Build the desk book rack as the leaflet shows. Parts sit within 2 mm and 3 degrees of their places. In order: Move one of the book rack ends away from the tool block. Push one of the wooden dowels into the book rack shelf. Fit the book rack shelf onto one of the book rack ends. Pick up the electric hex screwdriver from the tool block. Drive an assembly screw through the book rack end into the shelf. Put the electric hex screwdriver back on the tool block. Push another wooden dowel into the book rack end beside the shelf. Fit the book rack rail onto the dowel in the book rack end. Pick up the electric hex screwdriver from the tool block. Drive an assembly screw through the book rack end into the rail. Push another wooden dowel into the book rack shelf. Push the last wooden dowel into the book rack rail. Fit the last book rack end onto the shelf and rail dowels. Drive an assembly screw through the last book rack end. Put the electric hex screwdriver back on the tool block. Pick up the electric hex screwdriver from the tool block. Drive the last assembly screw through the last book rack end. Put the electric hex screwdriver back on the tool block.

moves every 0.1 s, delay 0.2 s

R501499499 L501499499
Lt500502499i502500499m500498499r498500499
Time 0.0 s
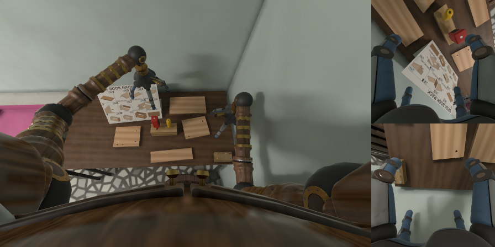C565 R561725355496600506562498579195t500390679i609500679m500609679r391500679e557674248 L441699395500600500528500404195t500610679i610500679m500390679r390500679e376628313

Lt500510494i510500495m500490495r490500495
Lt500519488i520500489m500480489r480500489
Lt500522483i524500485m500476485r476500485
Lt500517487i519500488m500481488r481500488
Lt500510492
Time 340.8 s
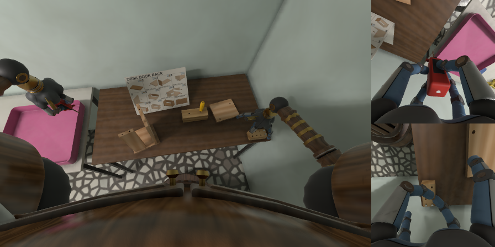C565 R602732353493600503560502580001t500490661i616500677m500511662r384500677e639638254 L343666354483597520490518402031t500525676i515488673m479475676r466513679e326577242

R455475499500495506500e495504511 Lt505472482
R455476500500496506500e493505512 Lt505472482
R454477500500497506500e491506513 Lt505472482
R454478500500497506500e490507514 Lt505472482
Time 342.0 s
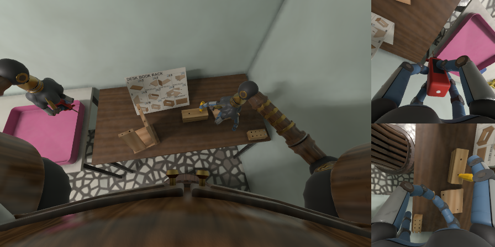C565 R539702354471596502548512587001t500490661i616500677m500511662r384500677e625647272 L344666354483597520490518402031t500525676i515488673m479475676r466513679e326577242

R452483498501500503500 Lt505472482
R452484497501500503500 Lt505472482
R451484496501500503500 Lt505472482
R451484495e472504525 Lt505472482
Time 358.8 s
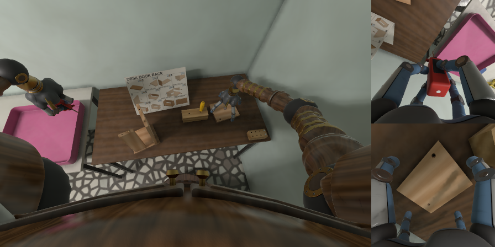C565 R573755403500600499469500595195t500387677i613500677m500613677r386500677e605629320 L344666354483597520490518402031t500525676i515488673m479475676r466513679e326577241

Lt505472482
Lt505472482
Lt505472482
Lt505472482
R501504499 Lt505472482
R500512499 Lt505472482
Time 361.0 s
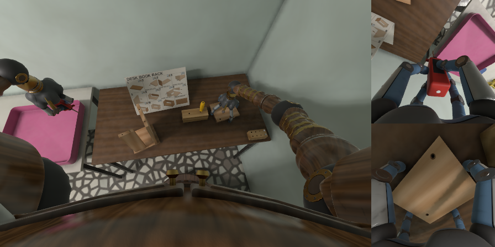C565 R573766403500600500469500595170t500404679i604500678m500593679r396500678e596634321 L344666354483597520490518402031t500525676i515488673m479475676r466513679e326577241

Rt500506500m500488500 Lt505472482
Rt500506500m500501500 Lt505472482
Rt500498501i496500501m500496501r504500501 Lt505472482
Rt500510502i473500505m500474500r527500505 Lt505472482
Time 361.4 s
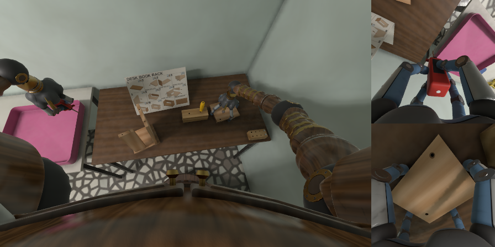C565 R573766403500600500469500595157t500410679i604500679m500586678r395500679e596634321 L344666354483597520490518402031t500525676i515488673m479475676r466513679e326577241

Rt500526501i451500503m500452494r549500503 Lt505472482
Rt500536499i439501500m500443489r561500500 Lt505472482
Rr560501499 Lt505472482
Lt505472482
Lt505472482
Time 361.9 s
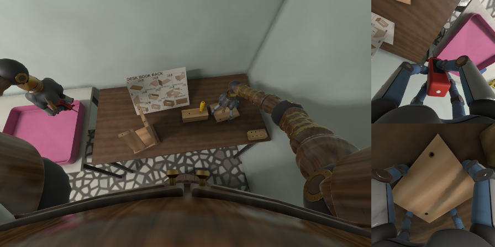C565 R573766403500600500469500595153t500410680i601499680m500583679r399499679e596634321 L344666354483597520490518402031t500525676i515488673m479475676r466513679e326577241

Lt505472482
Lt505472482
R501494498 Lt505472482
R501486498e511492501 Lt505472482
R501475499 Lt505472482
R501466498500499501500 Lt505472482
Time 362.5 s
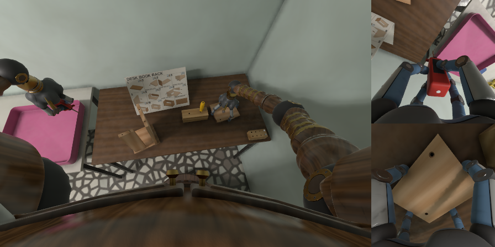C565 R572764402500600500469500595153t500410680i601499680m500582679r399499679e599633320 L344666354483597520490518402031t500525676i515488673m479475676r466513679e326577241

R500459495499499501500 Lt505472482
R499452492498498502500e528481498 Lt505472482
R497448490497498503500e528478498 Lt505472482
R495446489497498503500e525479498 Lt505472482
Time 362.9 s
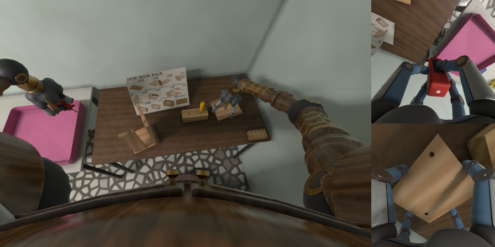C565 R572747401499600500467500594153t500410680i601499680m500582679r399499679e612626318 L344666353483597520490518402031t500525676i515488673m479475676r466513679e326577241

R491446488497498503500e522480497 Lt505472482
R489446487497498504500e520481498 Lt505472482
R485448485498499504500e517482499 Lt505472482
R481450484499499504500e514483499 Lt505472482
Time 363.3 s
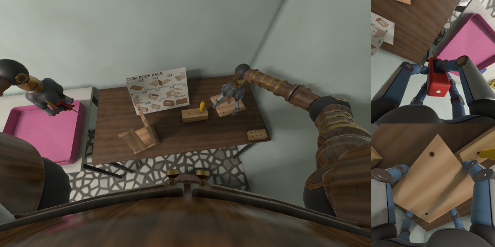C565 R568723396495600497465501594153t500410680i601499680m500582679r399499679e624617315 L343666354483597520490518402031t500525676i515488673m479475676r466513679e326577241

R477452483499499504500e510486500 Lt505472482
R473454482499499504500e507488501 Lt505472482
R468458481500499504500e503491503 Lt505472482
R465462481500499504500e500493505 Lt505472482
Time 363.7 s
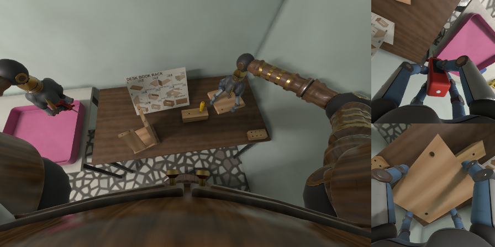C565 R558703388490599496463500593153t500410680i601499680m500582679r399499679e631611313 L343666354483597520490518402031t500525676i515488673m479475676r466513679e326577241

R461466480501500503500e496496508 Lt505472482
R458470480501500503500e492498510 Lt505472482
R455475479501500503500e488500512 Lt505472482
R453479480502500503500e484502514 Lt505472482
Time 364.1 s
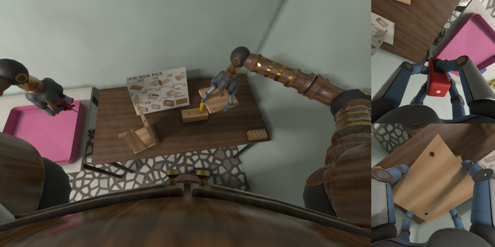C565 R540688380486599498463496593153t500410680i601499680m500582679r399499679e631608315 L343666354483597520490518402031t500525676i515488673m479475676r466513679e326577241

R452483480502500502500e480504516 Lt505472482
R452485480502500502500e475504519 Lt505472482
R451487480e473504520 Lt505472482
R451489481502500501500e468504522 Lt505472482
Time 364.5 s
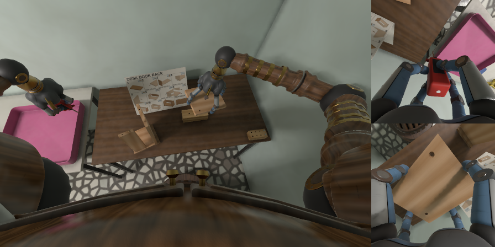C565 R518681372484599502464493593153t500410680i601498680m500582679r399499679e623610322 L344666354483597520490518402031t500525676i515488673m479475676r466513679e326577241

R450491482e464504523 Lt505472482
R450493482502499500500e460503523 Lt505472482
R449494482e457503522 Lt505472482
R449494482501499500500e454502521 Lt505472482
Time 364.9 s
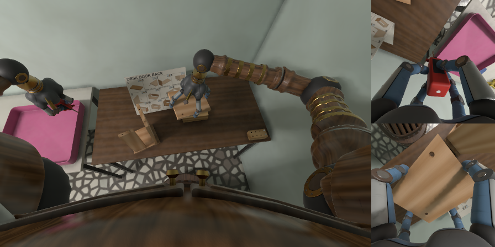C565 R496677364484599504464490593152t500410680i601498680m500582679r399499679e608611331 L344666354483597520490518402031t500525676i515488673m479475676r466513679e326577241

R449495483501499499500e450500521 Lt505472482
R449496484501499498500e448499519 Lt505472482
R449496484501499498500e445497517 Lt505472482
R449496484501498498500e443495514 Lt505472482
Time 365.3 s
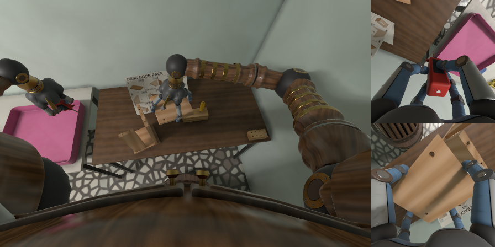C565 R472676357486599505463490592152t500410680i601498680m500582679r399499679e586611341 L344666354483597520490518402031t500525676i515488673m479475676r466513679e326577241

R448496485500498498500e441494511 Lt505472482
R448496485499498497500e439493508 Lt505472482
R449495485499498496500e437491505 Lt505472482
R449494486499497496500e436489501 Lt505472482
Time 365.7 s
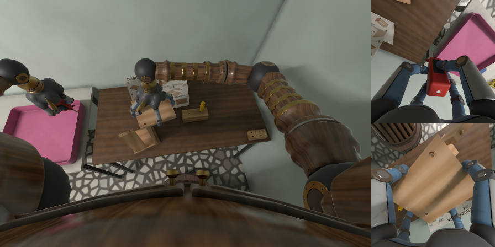C565 R449675351492600504460493591152t500410680i601498680m500582679r399499679e560609346 L344666354483597520490518402031t500525676i515488673m479475676r466513679e327577241

R451495488499497497500e439487498 Lt505472482
R455497488499497497500e443488494 Lt505472482
R468502491499498497500e457494492 Lt505472482
R483511494e475502492 Lt505472482
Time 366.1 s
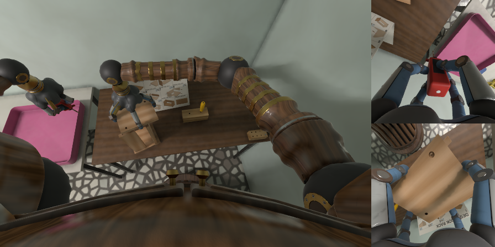C565 R427674345499600501456498590152t500410680i601498680m500582679r399499679e533604345 L345666354483597520490518402031t500525676i515488673m479475676r466513679e327577241

R495516498e489506494 Lt505472482
R501515499e496507496 Lt505472482
R503509500e497505497 Lt505472482
Re497502498 Lt505472482
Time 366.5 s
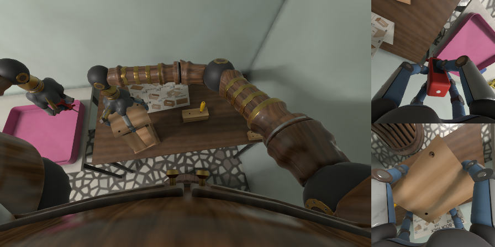C565 R422681344500600500455500589152t500410680i601498680m500582679r399499679e527605342 L345666354483597520490518402031t500525676i515488673m479475676r466513679e327577242

Lt505472482
Lt505472482
Lt505472482
Lt505472482
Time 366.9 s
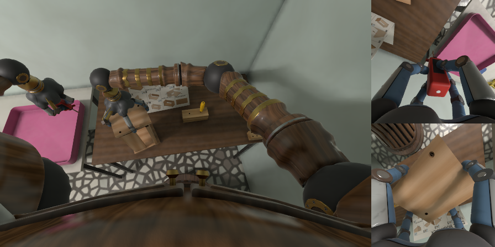C565 R422682344500600501455499589152t500410680i601498680m500582679r399499679e527606342 L345666354483597520490518402031t500525676i515488673m479475676r466513679e327577241

Lt505472482
Lt505472482
Lt505472482
Lt505472482
Lt505472482
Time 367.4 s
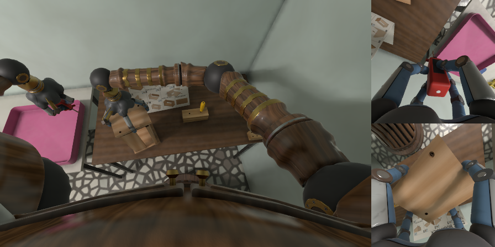C565 R422682344500600501455499589152t500410680i601498680m500582679r399499679e527606342 L345666354483597520490518402031t500525676i515488673m479475676r466513679e327577241

R501500498499500500500 Lt505472482
R501503499499500499500 Lt505472482
R501504499 Lt505472482
R501503499 Lt505472482
R501502499 Lt505472482
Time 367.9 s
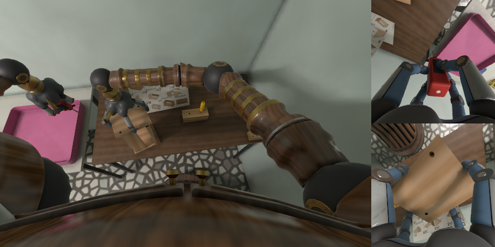C565 R422684344501600499455501589152t500410680i601498680m500582679r399499679e526607341 L345666354483597520490518402031t500525676i515488673m479475676r466513679e327577241

R501502498 Lt505472482
R501502498 Lt505472482
R502502498 Lt505472482
R502503498 Lt505472482
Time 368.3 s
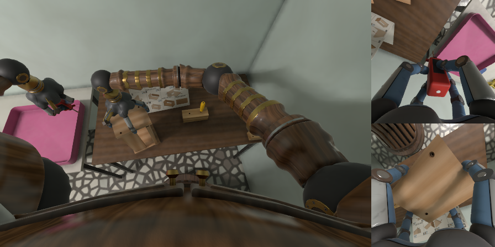C565 R422685344501600499455501589153t500410680i601498680m500582679r399499679e526608341 L345666354483597520490518402031t500525676i515488673m479475676r466513679e327577241

Lt505472482
Lt505472482
Lt505472482
Lt505472482
R502500498 Lt505472482
Rt500531499i446501501m501450492r554502501 Lt505472482
Rt500514501i476500504m500477500r524501504 Lt505472482
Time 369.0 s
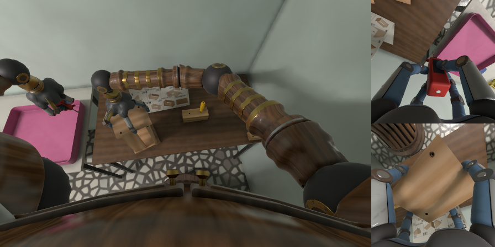C565 R422685345501600499455501589153t500410680i601499680m500582679r399499679e526608341 L345666354483597520490518402031t500525676i515488673m479475676r466513679e327577242

Rt500499500i500500501m500500501r500500501 Lt505472482
Ri501500500m500501500r499500500 Lt505472482
Rt500499500i501500500m500501500r499500500 Lt505472482
Rt500498500i501500500m500501500r499500500 Lt505472482
R501499499t500496500i502500501m500502500r497500500 Lt505472482
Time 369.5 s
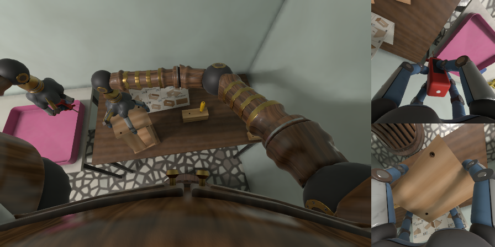C565 R422686344501600500455501589158t500408680i604499679m500586679r396499679e526608341 L345666354483597520490518402031t500525676i515488673m479475676r466513679e327577242

Rt500488500i510501498m500515500r490500498 Lt505472482
Rt500487500i515501494m500526499r486501494 Lt505472482
Rt500485497i513501492m500523497r487501493 Lt505472482
Ri507501495r493501496 Lt505472482
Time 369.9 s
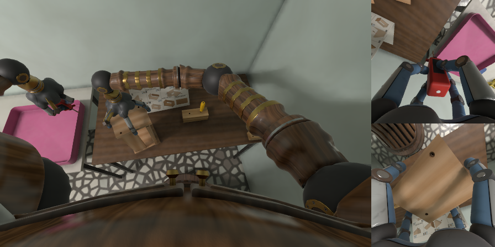C565 R422686344501600500455501589186t500396680i614499677m500601680r387499677e526608341 L345666354483597520490518402031t500525676i515488673m479475676r466513679e327577241

Ri501500499r499500500 Lt505472482
Ri498500502r502500502 Lt505472482
R502494499i496500503r504500503 Lt505472482
R502487498i495500503r505500502 Lt505472482
